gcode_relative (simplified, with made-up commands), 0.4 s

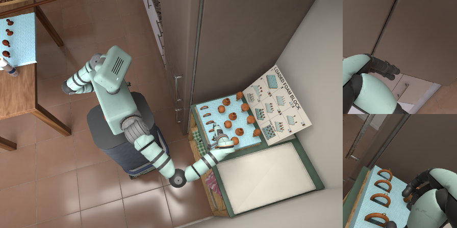R 442 -357 999, -3 24 -97, 45 87 20, 27, tips 13 12 91, 13 67 91, 5 36 62. L 83 383 693, 17 29 -94, -98 8 -16, 81, tips 13 10 103, 18 -89 104, 3 -90 105. Base. Camera 65 -663 2216, 15 39 -91, 90 -43 -3

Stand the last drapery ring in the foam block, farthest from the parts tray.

T1 G91 G1 X-31.1 Y-88.3 Z-1.1 A17.7 B-12.0 C-10.2 S27.0
T2 G91 G1 X-0.3 Y-0.2 Z0.2
